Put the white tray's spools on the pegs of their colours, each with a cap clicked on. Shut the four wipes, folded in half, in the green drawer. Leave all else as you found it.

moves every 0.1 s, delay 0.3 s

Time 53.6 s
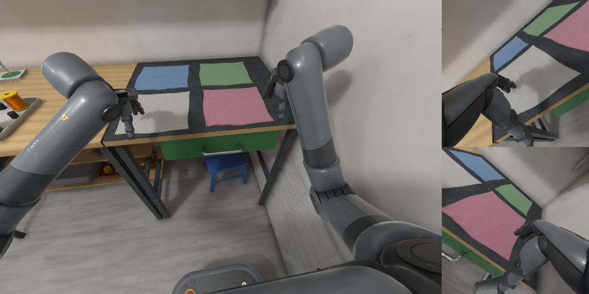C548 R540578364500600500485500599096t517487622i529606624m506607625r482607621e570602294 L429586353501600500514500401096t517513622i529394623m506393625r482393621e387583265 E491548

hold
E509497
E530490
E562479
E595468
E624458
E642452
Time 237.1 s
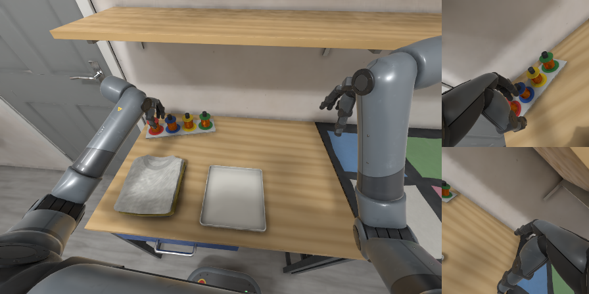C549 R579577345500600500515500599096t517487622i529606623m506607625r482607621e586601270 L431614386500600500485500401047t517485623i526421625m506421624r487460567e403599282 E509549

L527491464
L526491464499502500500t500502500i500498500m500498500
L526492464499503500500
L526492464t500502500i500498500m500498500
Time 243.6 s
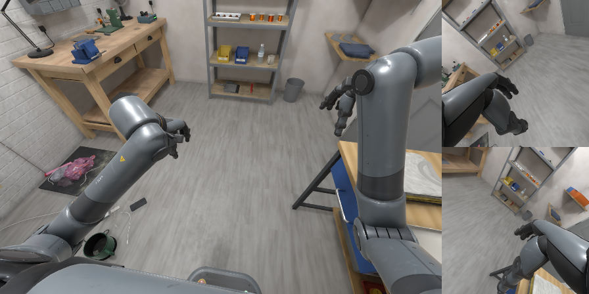C549 R578577345500600500515500599096t517487622i529606623m506607625r482607621e586601273 L465604341500600499475499403059t517491623i527415625m506415624r487460567e403607272 E509549

B433502496
B435502498
B441502501
B446501502
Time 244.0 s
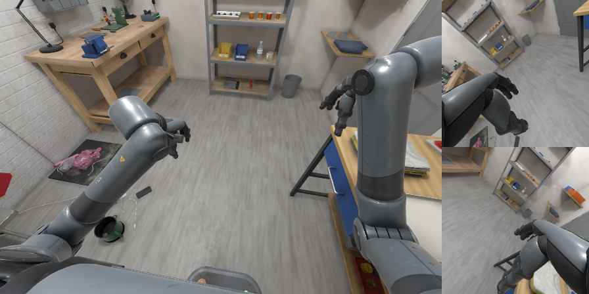C549 R579577345500600500515500599096t517487622i529606623m506607625r482607621e587601274 L465603341500600500475500403059t517491623i527415625m506415624r487460567e404607273 E509549

B454501503
B462501502
B471501501
B481501502
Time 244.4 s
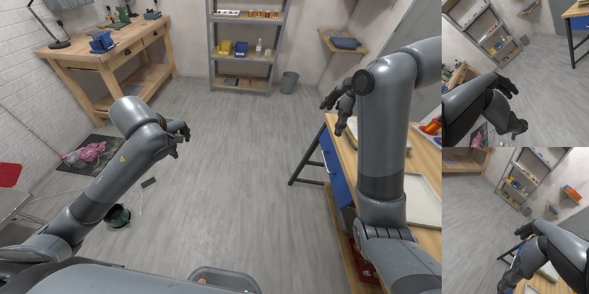C548 R579577345500600501515499599096t517487622i529606623m506607625r482607621e587602273 L465603341500600500475500403059t517491623i527415625m506415624r487460567e404607272 E509549

B491501502
B497501500
B499501494
B498501486
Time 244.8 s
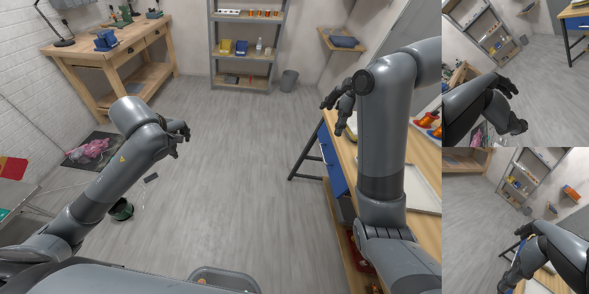C548 R579577345500600501515499599096t517487622i529606623m506607625r482607621e586602272 L465603341500600500475500403059t517491623i527415625m506415624r487460567e403607270 E509549

B497501477
B496501471
R502500499 B495501466
L501500501 B494502461
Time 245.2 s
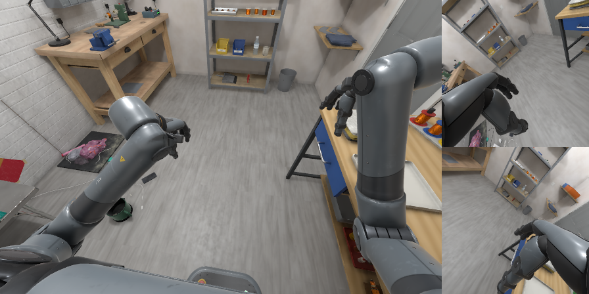C549 R579577345500600500515500599096t517487622i529606623m506607625r482607621e586601271 L465604341500600499475499403059t517491623i527415625m506415624r487460567e403607268 E509549

B493502456
B492502451
R501499498 B491502447
B491502441
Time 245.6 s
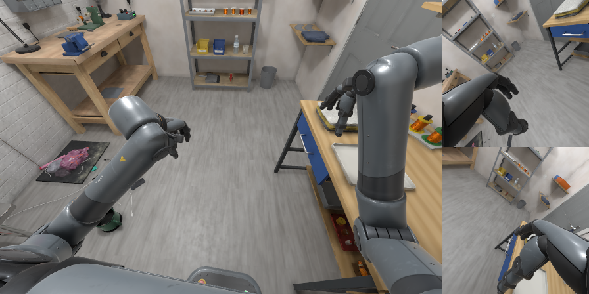C549 R579577345500600500515500599096t517487622i529606623m506607625r482607621e585601272 L465603341500600499475499403059t517491623i527415625m506415624r487460567e403607268 E509549

L501500500500501500500 B490502436
L501500500 B489502433
B489502430
B489502426
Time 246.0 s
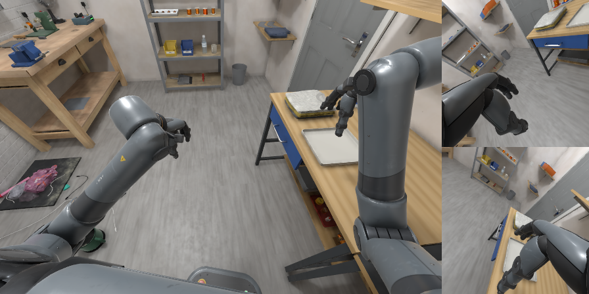C549 R579577345500600500515500599096t517487622i529606623m506607625r482607621e585601273 L465603341500600499475500403059t517491623i527415625m506415624r487460567e402607268 E509549

B488502423
B487502420
B487502419
B488503418
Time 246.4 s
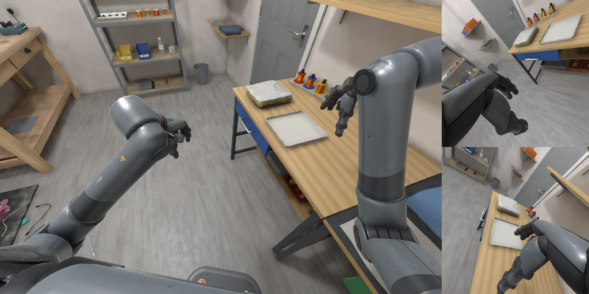C549 R579577345500600500515500599096t517487622i529606623m506607625r482607621e585601273 L465603341500600499474499403059t517491623i527415625m506415624r487460567e402607267 E509549

R500500499 B488503417
L500500500 B487503416
B487503417
R500499499 B487503417
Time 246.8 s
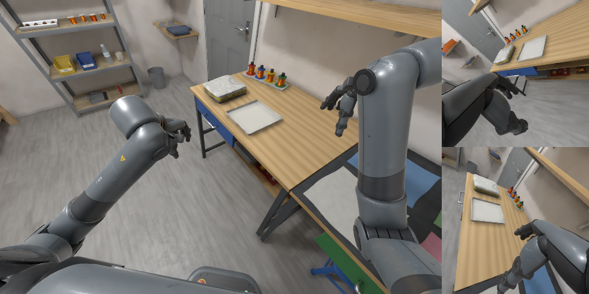C549 R579577345500600500515500599096t517487622i529606623m506607625r482607621e586601270 L465603341500600499474499403059t517491623i527415625m506415624r487460567e403607270 E509549

B488503418
B488503420
B488503422
B489503424
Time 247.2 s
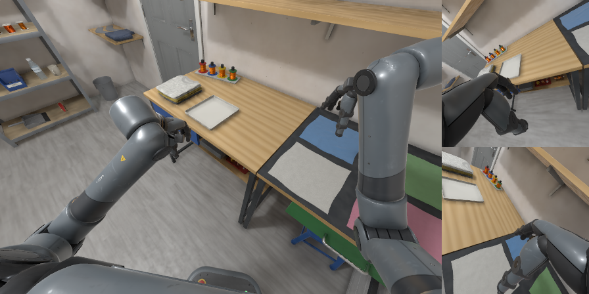C549 R579577345500600500515500599096t517487622i529606623m506607625r482607621e584602274 L465603341500600499474499403059t517491623i527415625m506415624r487460567e402607267 E509549

B490503428
B490503431
B491503434
L499500500 B492503437
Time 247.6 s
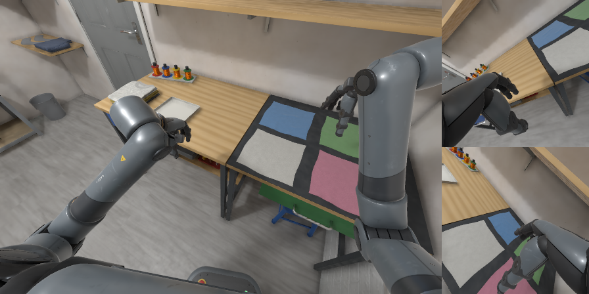C549 R579577345500600500515500599096t517487622i529606623m506607625r482607621e586602270 L465603341500600499474499403059t517491623i527415625m506415624r487460567e403607270 E509549

R499500500 B492503440
B493503444
R499500500 B494503449
L499500500 B494503454
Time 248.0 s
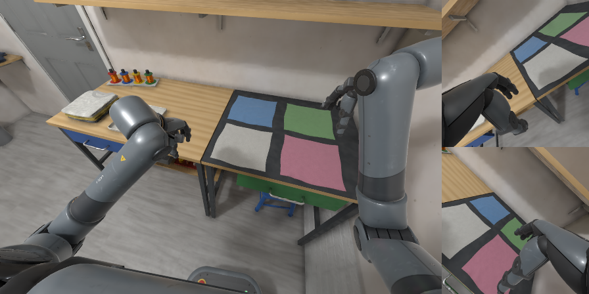C549 R579577345500600500515500599096t517487622i529606623m506607625r482607621e585602273 L465603341500600499474499403059t517491623i527415625m506415624r487460567e402607268 E509549

B494503459
R499499500 B496503466
B497503471
L499500500 B497503476
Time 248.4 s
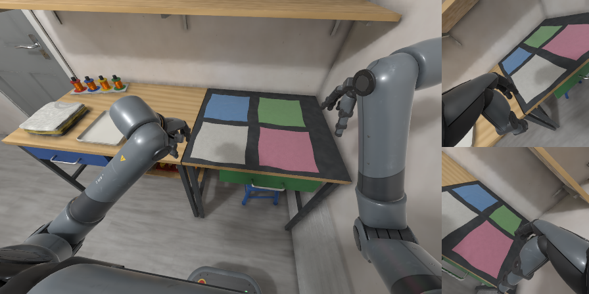C549 R579577345500600500515500599096t517487622i529606623m506607625r482607621e585602272 L465603341500600499474499403059t517491623i527415625m506415624r487460567e403607268 E509549

B498503481
R500500500 L499500499 B499503489
R499500501
hold
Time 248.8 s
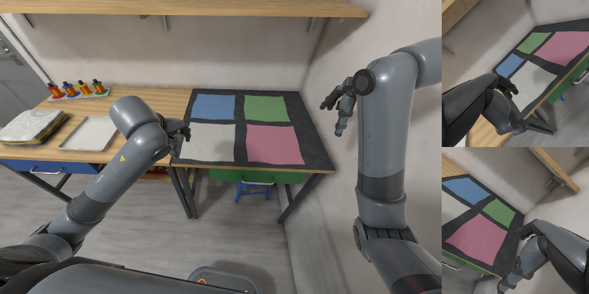C549 R579577345500600500515500599096t517487622i529606623m506607625r482607621e586601271 L465603341500600499474499403059t517491623i527415625m506415624r487460567e403607269 E509549

hold
hold
hold
B500500500 E496503
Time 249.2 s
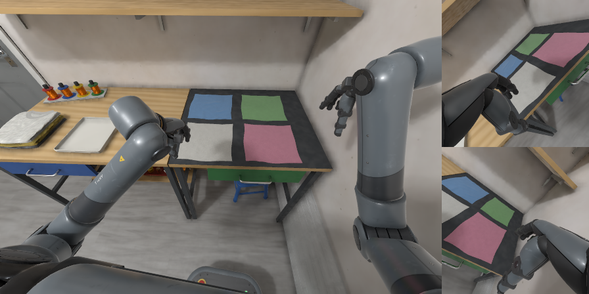C549 R579577345500600500515500599096t517487622i529606623m506607625r482607621e586601270 L465603341500600499474499403059t517491623i527415625m506415624r487460567e403607269 E509549

E481514
E461529
E451536
E461529
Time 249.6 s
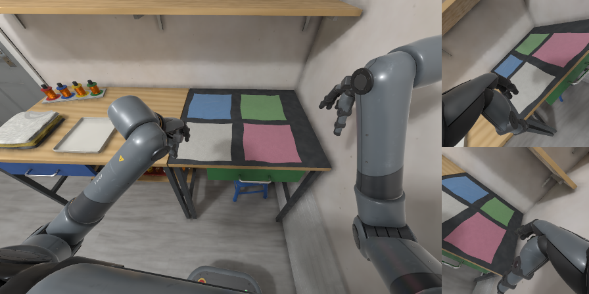C549 R578577346500600500515500599096t517487622i529606623m506607625r482607621e586601271 L464603341500600499474499403059t517491623i527415625m506415624r487460567e403607269 E508549

hold
hold
hold
hold
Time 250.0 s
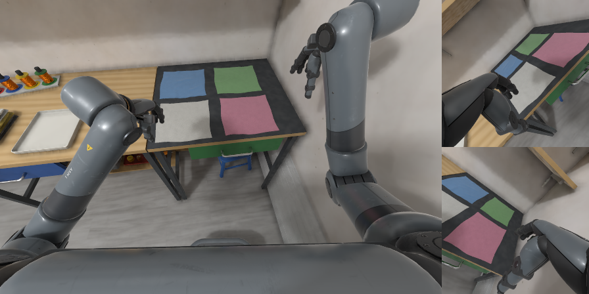C556 R558574359500600500498500600096t517487622i529606623m506607625r482607621e578599287 L446601335500600499491499400059t517491623i527415625m506415624r487460567e398605254 E499556

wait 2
L508504500502499500500i500501500m500501500
L517509499504498500500t500498500i500502500m500502500
L527515499506498500500t500495500
L535519499508497500500t500497500i500502500
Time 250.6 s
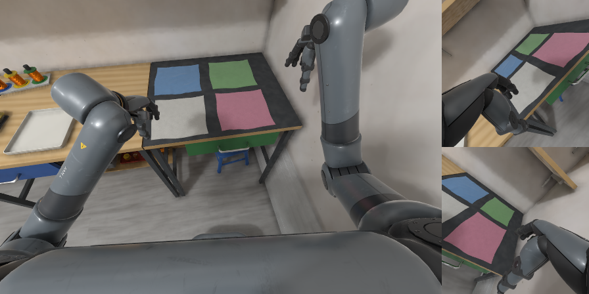C557 R554574361500600500495500600096t517487622i529606623m506607625r482607621e576599289 L443601334500600499494499400059t517491623i527415625m506415624r487460567e397604252 E497557

L538522499509497500500t500496500i500502500m500501500
L538522498509497500500t500491500i500506500m500505500r500500498
L538522498509497500500t500498500i500503500m500504500r500500501
L539521499509496499500t500494500i500504500r500500499
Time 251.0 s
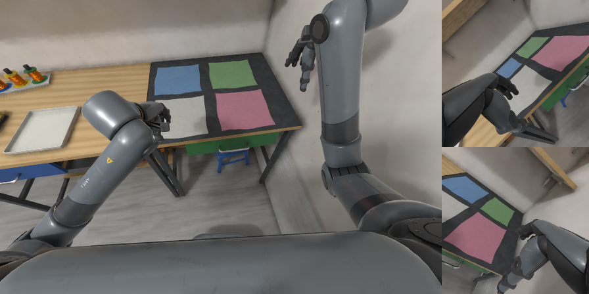C557 R554574361500600500495500600096t517487622i529606623m506607625r482607621e576599289 L454607334500600508497508400054t517488623i527417625m506417624r487460567e400607250 E497557

L539521499509496499500t500502500m500501500r500500501
L538522499509497500500t500497500i500502500m500502500
L538523499509497500500t501490498i500506499m500506499r500500498
L538523500510497500500t500498500i500503500m500504500r500500501
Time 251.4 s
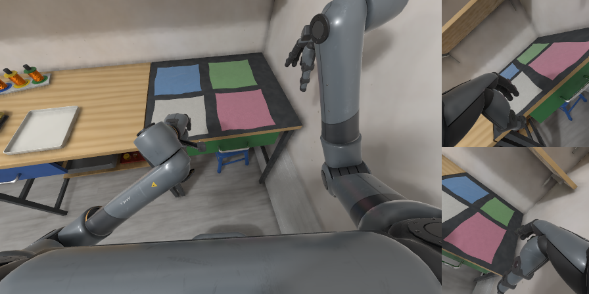C557 R554574361500600500495500600096t517487622i529606623m506607625r482607621e576599289 L470616334499598521502521402045t517483623i526421625m506421624r487460566e406611250 E497557

L536525502509497500500t500497500i500502500m500502500r500499500
L534527504509497500500t500494500i500504500m500503500r500499498e521505507
L532529508508497500500t500502500i500500501m500500501r500500501e520504510
L529531510508498500500t500496500i500503500m500503500r500501500
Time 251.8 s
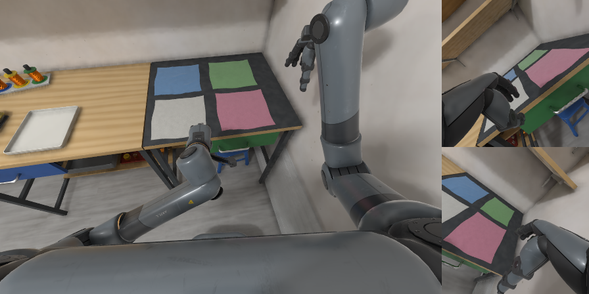C557 R554574361500600500495500600096t517487622i529606623m506607625r482607621e576599289 L487626334497594534507534406034t517476622i526426624m506425624r487460565e416616250 E497557

L528532511508498501500t500503501i500501500m500501500r500501502
L528533511508498501500t500498500i500502499
L527532512509498500500t501490498i500506499m500505499r500500498
L524531512509498500500t500501500i500499500m500501500r500499500
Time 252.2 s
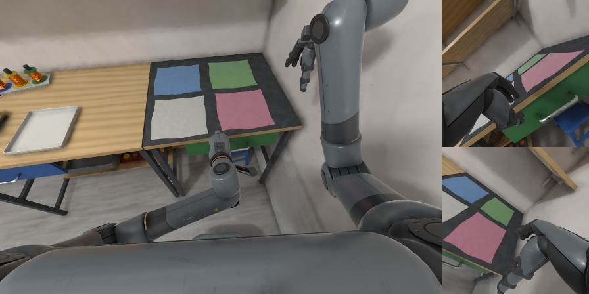C557 R554574361500600500495500600096t517487622i529606623m506607625r482607621e576599289 L500638337494589545510545411033t517476623i526427625m506426625r487460566e426618253 E497557

L516530514t500494499i500503500m500503499r500500499
L508528516502500500500t499505501i500499501m500501501r500500501
L501523514500500500500t500497500i500501500m500502500
L499516511t500505501m500500501r500500501
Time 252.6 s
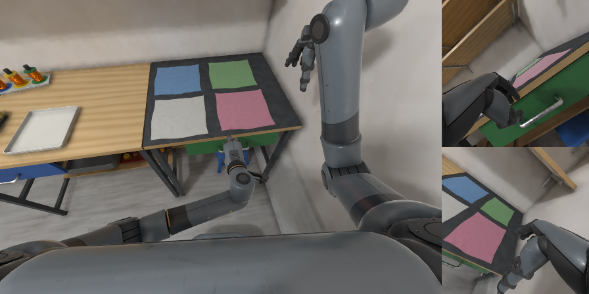C557 R554574361500600500495500600096t517487622i529606623m506607625r482607621e576599289 L512652342491583556513556418023t518470622i525432624m506430624r487460565e438618258 E497557

L499508506
hold
hold
hold
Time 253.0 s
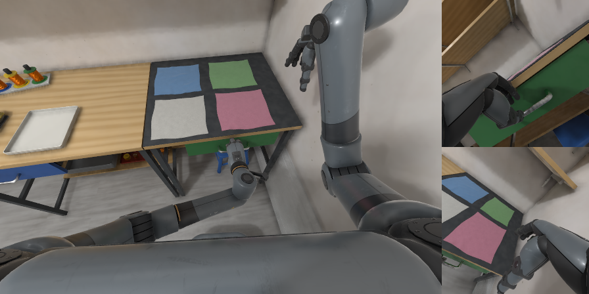C557 R554574361500600500495500600096t517487622i529606623m506607625r482607621e576599289 L514662348491582557513557419024t517472623i525431624m506431624r487460566e443617261 E497557

L499501501
L499503502
L500504502
L500504502e500498505
L500505503
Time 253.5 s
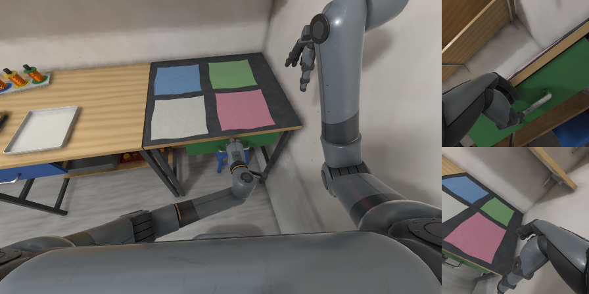C557 R554574361500600500495500600096t517487622i529606623m506607625r482607621e576599289 L513663348491582556513557419028t517476624i525432624m506431625r487460567e443617261 E497557

L499506503
L500505503
L500504503
L499504503
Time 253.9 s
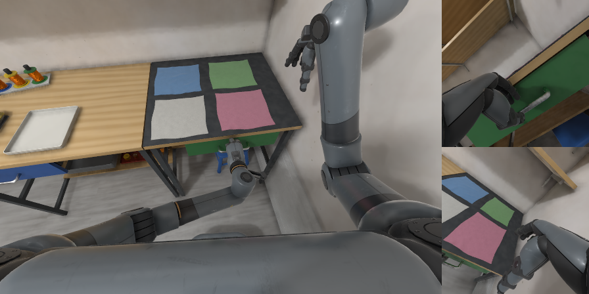C557 R554574361500600500495500600096t517487622i529606623m506607625r482607621e576599289 L513665350491582557513557419028t517476624i525432624m506431625r487460567e444617263 E497557

L499504503
L500505503
L500505503
L500505503
